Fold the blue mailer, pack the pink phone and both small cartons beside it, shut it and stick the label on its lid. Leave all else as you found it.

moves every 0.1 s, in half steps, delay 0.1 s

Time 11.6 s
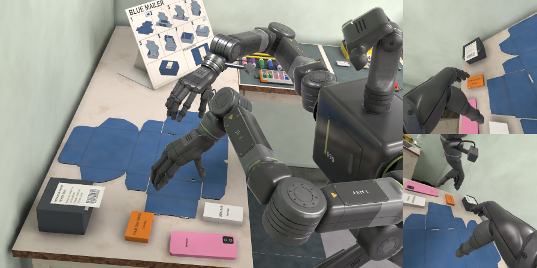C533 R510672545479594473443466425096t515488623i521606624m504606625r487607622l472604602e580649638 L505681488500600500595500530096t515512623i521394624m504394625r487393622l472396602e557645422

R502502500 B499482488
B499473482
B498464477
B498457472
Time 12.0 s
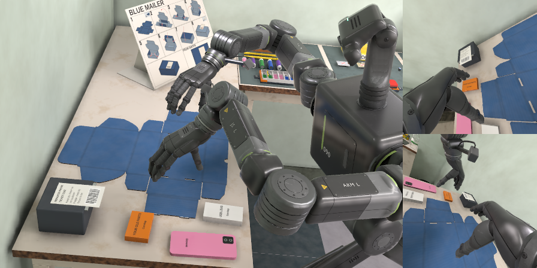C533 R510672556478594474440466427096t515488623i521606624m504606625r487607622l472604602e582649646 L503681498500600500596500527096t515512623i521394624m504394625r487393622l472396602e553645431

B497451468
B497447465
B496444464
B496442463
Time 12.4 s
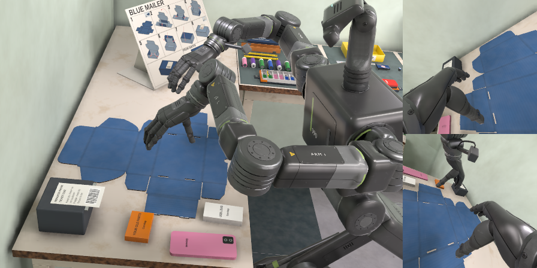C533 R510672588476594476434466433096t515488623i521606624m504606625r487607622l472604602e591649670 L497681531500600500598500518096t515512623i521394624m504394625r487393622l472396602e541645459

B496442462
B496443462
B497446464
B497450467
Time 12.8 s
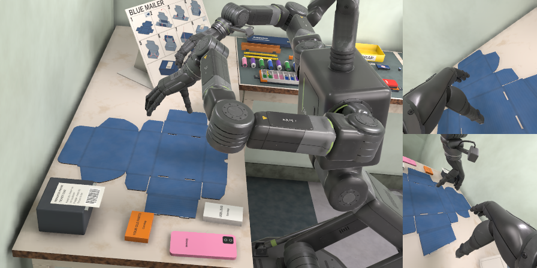C533 R514672626473594479427466441096t515488623i521606624m504606625r487607622l472604602e604649698 L495681571500600500600500506096t515512623i521394624m504394625r487393622l472396602e530645494

B497456471
B498462476
B499470480
B499478485
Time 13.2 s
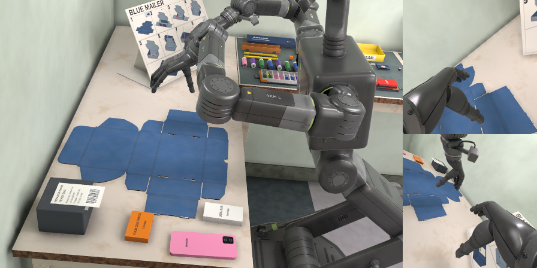C533 R521672655471594481422466448096t515488623i521606624m504606625r487607622l472604602e617649719 L497681602500600500600500497096t515512623i521394624m504394625r487393622l472396602e525645523

B499487491
hold
hold
hold
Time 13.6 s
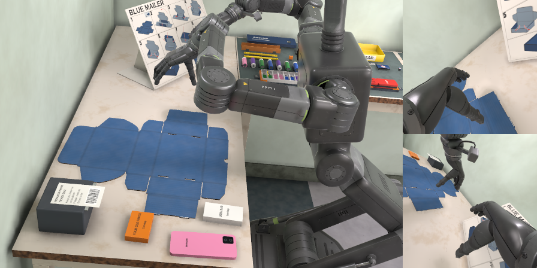C533 R524672665471594482420466451096t515488623i521606624m504606625r487607622l472604602e621649726 L498681612500600500600500494096t515512623i521394624m504394625r487393622l472396602e524645532

hold
hold
hold
hold
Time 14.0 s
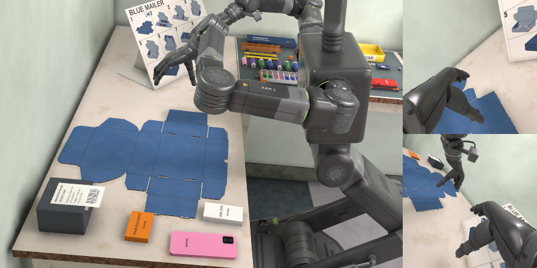C533 R523672664471594482420466451096t515488623i521606624m504606625r487607622l472604602e621649726 L498681612500600500600500494096t515512623i521394624m504394625r487393622l472396602e524645532

hold
Rt509505502i500504498m500501500
Rt540530500i501512494m500511498r500505499l500501499
Rt559560485i504528483m500526493r498515494l497504497
Rt548584465i505535474m500535486r497523488l493512491
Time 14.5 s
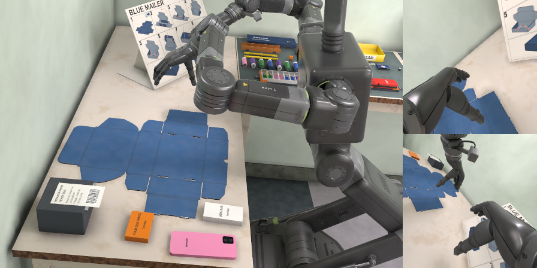C533 R523672664471594482420466451096t529495625i521608623m504609625r487608621l472604602e621649726 L498681612500600500600500494096t515512623i521394624m504394625r487393622l472396602e524645532

Rt506587453i505529476m500530483r496526484l489518485
Rt482560464i502514486m501518488r497517488l491516485
Ri501505494m501511489r498514488
Rt488509495i500502497r499509491
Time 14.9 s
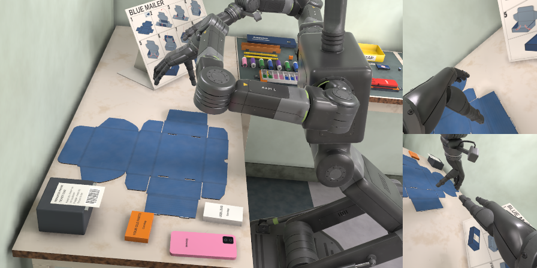C533 R523672664471594482420466451036t569594580i526641600m504648608r483636606l462620590e621649726 L498681612500600500600500494096t515512623i521394624m504394625r487393622l472396602e524645532

Rt494503499m500503496
Rr500502498l499501499 Lt509495502i500496498m500499500
Rt498501500m500503496 Lt540471500i502488494m500489498r500495499l500499500
Ri501503496 Lt558440485i504472483m500473493r498485494l497496497
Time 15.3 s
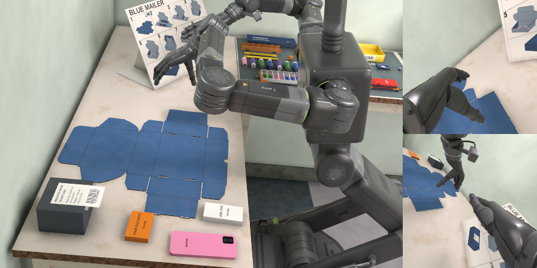C533 R523672664471594482420466451027t556603575i526640601m505651605r482645597l460623586e621649726 L498681612500600500600500494096t517511623i521394624m504394625r487393622l472396602e524645532

Lt548416465i505465474m500465486r497477488l493489491
Lt506413453i504471476m500470483r496474484l490483485
Lt482440464i502486486m500484488r497483488l491486487
Li501495494m501490491r498488490
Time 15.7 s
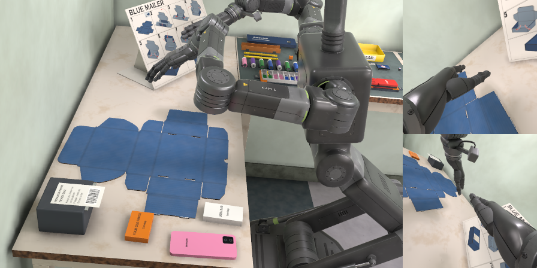C533 R523672664471594482420466451027t555604575i527641601m505651606r483645598l460623585e621649726 L498681612500600500600500494053t579428593i526362604m504358613r485370610l466388597e524645532

Lt490490494m501493494r499492492l497496495
Lt495496498i500499499
R499502490502498498500 L502502478500506500500i500499499l499498498
R496504480504494496500 L503502450498516498500i500499498m500500499l499496494
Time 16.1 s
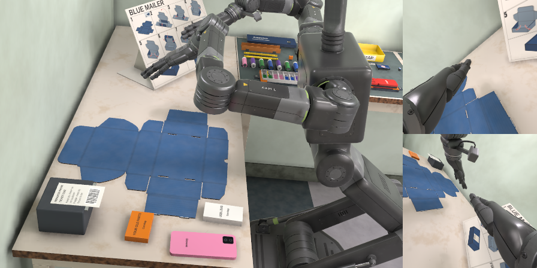C533 R523672664471594482420466451027t555604575i527641601m505651606r483645598l460623585e621649726 L498681612500600500600500494029t558397575i526360601m505346602r483356599l461382591e524645532

R491506465507488495500 L502502420498524498500i501498497r500499499
R488508455511484493500 L502500400498530498500
R487508448513482491500 L505502392498532496500e530510376
R487508444513482489500 L505502390498532496500i500499499
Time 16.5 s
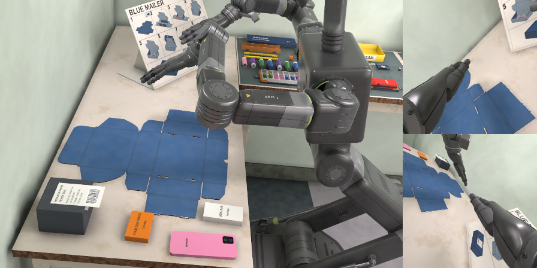C533 R522674658476596484423471443027t555604575i527641601m505651606r483645598l460623585e611652726 L499681597501600498598499478029t556396574i527357598m505347602r482355597l461380589e526647514

R487508446511482489500 L505502390496534496500
R487510446511482489500 L505504390496534496500
R487510446513482491500 L504502394498532496500
R487510446513480491500 L505500392496532496500
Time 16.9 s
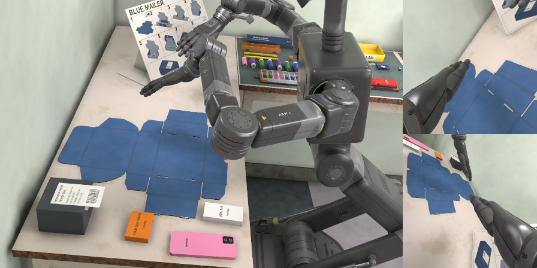C533 R519675647486598490430483431027t555604575i527641601m505651606r483645598l460623585e592656724 L500681574503600496589495455030t556396574i527356597m505347601r482355597l461380589e536650489

R489510447511480491500 L505502392496534496500
R489510447511482489500 L504502394496534498500
R487510446513482489500 L504502394496534498500m500500501e570502439
R487510446513482491500e426494456 L505502392496534496500
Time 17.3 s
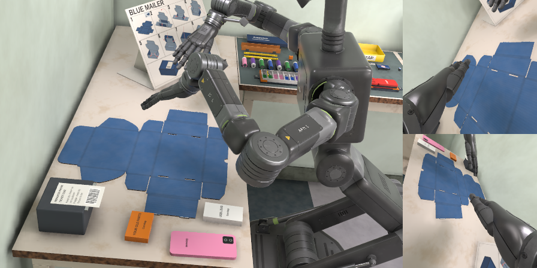C533 R517677636494600498440495421027t555604575i527641601m505651606r483645598l460623585e574658717 L501681551504600493575492435030t556396574i527356597m505347601r482355597l461380589e551654471

R487512446511482491500e432494455 L505502392496534496500
R487512446511482491500e436494451 L505500392496534496500
R489520449511482491500e441498450 L504502394496534496500m500500499
R489526451511482491500 L505502392498534498500
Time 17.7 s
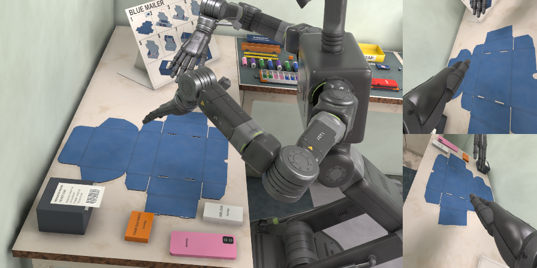C533 R514680624501600507451506413027t555604575i527641600m505651606r483645598l460623585e559657707 L502681527505599490556489418030t556396574i527356597m505346602r482355597l461380588e565654461

R492538461509486493500 L504506394496532498500m500500499
R495542471507490495500 L504508398496532498500
R497546486502494496500 L505522414496528498500
R499544494 L505542432496522498500
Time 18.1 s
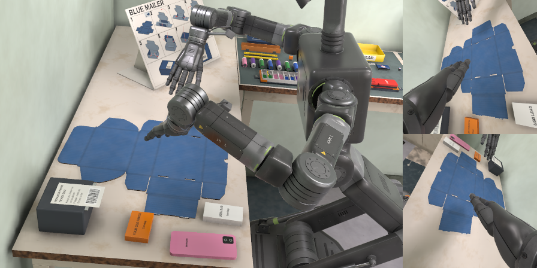C533 R512687616506599514461515409027t555604575i527641600m505651606r483645598l460623585e550659698 L502682504504599487535487407030t556396574i527356597m505347601r482355597l461380588e573655458

R500544500 L504556458496514498500
R502544502 L502564480498508500500
R502542502 L501564494
R502536500 L502560500
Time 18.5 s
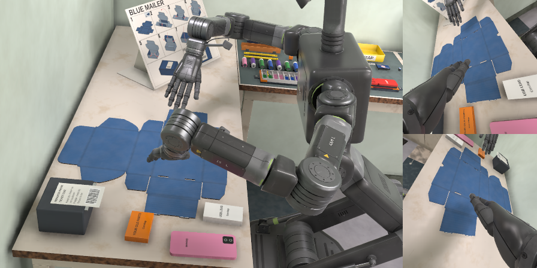C533 R512696615506599514462516409027t555604575i527641600m505651606r483645598l460623585e550663698 L503693494504599485524485404030t556396574i527356597m505347601r482355597l461380588e576657456

R502524500 L502542502
hold
hold
L502500502
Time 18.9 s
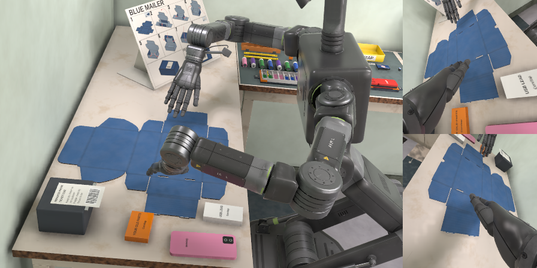C533 R512701615506599514462515409027t555604575i527641600m505651606r483645598l460623585e551666698 L503702494504599485523485404030t556396574i527356597m505347601r482355597l461380588e577659456

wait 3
R502502502
hold
hold
R500520500502498500500 L500520502
R500536500 L498536502
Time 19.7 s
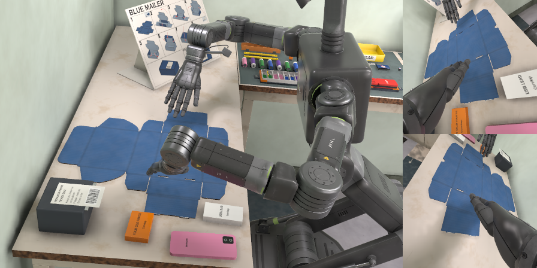C533 R512701615506599514462515409027t555604575i527641600m505651606r483645598l460623585e551666698 L503702494503599485523485404030t556396574i527356597m505347601r482355597l461380588e577659456

R500540500 L498540500e500500500
R500536502 L500534500
R500532502 L500528500
R500528500 L502526500
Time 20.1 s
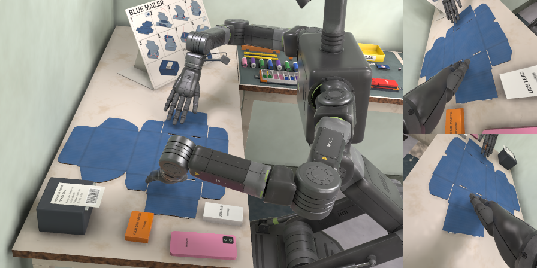C533 R512709615506599515463516409027t555604575i527641600m505651606r483645598l460623585e552669698 L502709494504599485523485404030t556396574i527356597m505347601r482355597l461380588e577659456

R502516500 L502518500
hold
Lm500501502
Rm500502497
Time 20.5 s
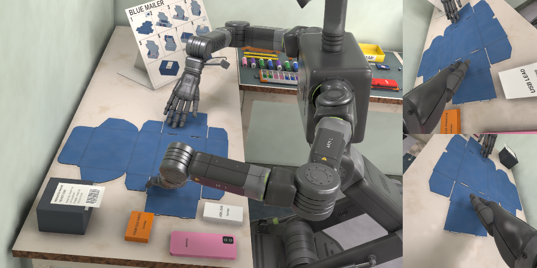C533 R512712615505599514463515408028t555604575i527641600m504652604r483645598l460623585e553671699 L503712494503599485523485404030t556396574i527356597m505346601r482355597l461380588e577660456

R500506500m500502496
R500510500 L500506502
R502514502m500502496e500496502 L500512502m499501501
R503514510m499502496 L501512510498500498500
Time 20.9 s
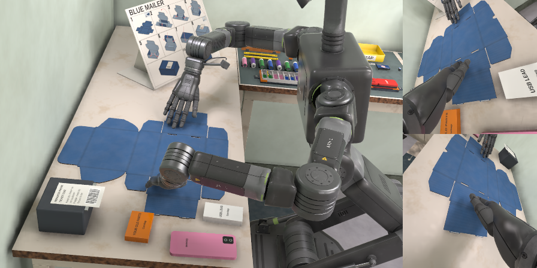C533 R511712615505599514463515408028t555604575i527641600m505652604r483645598l460623585e553671699 L502712494503599486524486404030t556396574i527356597m505346602r482355597l461380588e577660456

R502512520m499502496 L504510520
R503508532m499502496 L505508535
R504506543504500498500m499501497 L506506543m501502503
R507506547m499501496 L507506547m501503504
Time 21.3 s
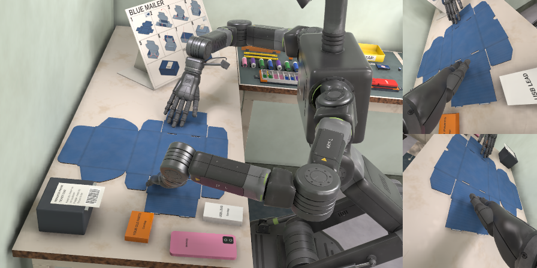C533 R512713618505599513463514408030t555604575i527641600m505656599r483645598l460623585e555671701 L503713497503599487524487404030t556396574i527356597m503345600r482355597l461380588e577660456

R509504549i500502497m499502495 L511506547m502503504
R511504551i500502497m499501495 L513506550m502504504
R513502554i500502497m500499500 L517506554496500498500m503504504
R515502554i500502497m500495508 L521506554m504504504
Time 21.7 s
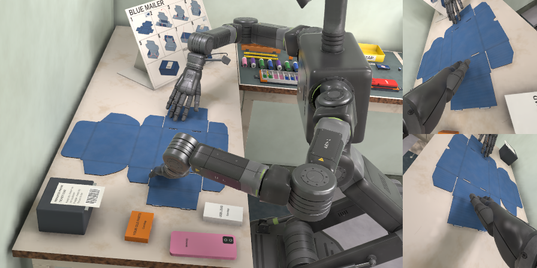C533 R513713628505599514463515408031t555604575i527642598m504658594r483645598l460623585e562670707 L504713507503599487524487404030t556396574i527356597m502345601r482355597l461380588e575661457

R519502554i500502497m501496508 L523506555
R521504552500498498500i500502496 L527508555
R523504549i500502496m501496506 L529508551m504503503
R528504545i500502495 L531508547494500497500
